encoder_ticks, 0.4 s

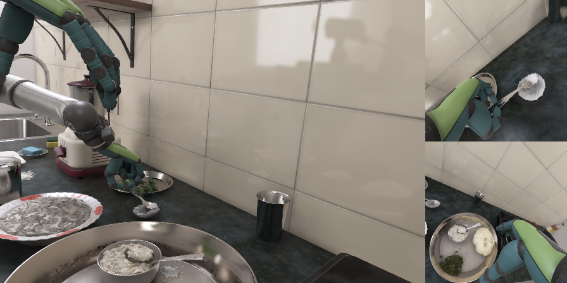R joints 101 51 -68 115 76 -97 59, 506 -199 328, 0 0 -100, 100 0 0, 96, tips 15 -12 123, 21 106 124, 4 106 125, -13 107 122, -28 104 102. L joints 79 42 -90 94 45 -73 81, 637 214 38, 0 -4 -100, -94 -35 1, 2, tips 18 -33 107, 19 -58 108, 6 -44 68, -9 -41 61, -21 -40 55. Camera 539 -602 374, 37 90 -23, 93 -36 7
3199,2632,1269,3352,2912,942,2724,96,15,-12,123,21,106,124,4,106,125,-13,107,122,-28,104,102,2942,2528,1026,3117,2561,1220,2973,2,18,-33,107,19,-58,108,6,-44,68,-9,-41,61,-21,-40,55

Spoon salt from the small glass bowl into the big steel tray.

3199,2632,1269,3352,2912,942,2724,96,15,-12,123,21,106,124,4,106,125,-13,107,122,-28,104,102,2894,2598,1063,3167,2529,1337,3033,0,18,-37,105,19,-53,106,6,-44,68,-10,-41,61,-21,-40,55
